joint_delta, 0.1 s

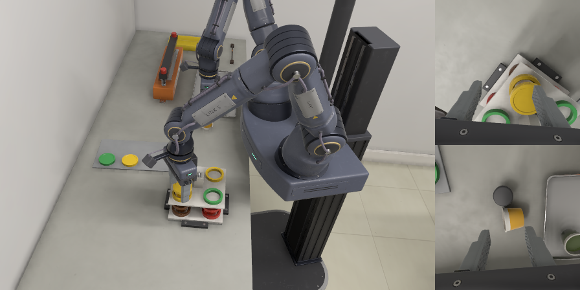R joints 48 21 41 142 -66 37 64, 267 -253 116, 0 0 -100, -26 -97 0, 45. L joints -7 33 -3 107 -26 45 39, 445 189 151, 0 0 -100, 26 -97 0, 66. Torso joints 572. Base. Camera 587 934 962, -23 -73 -65, -97 24 8

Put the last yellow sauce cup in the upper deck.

R491523484490475500517509 L500500500499500500500500 B500500500
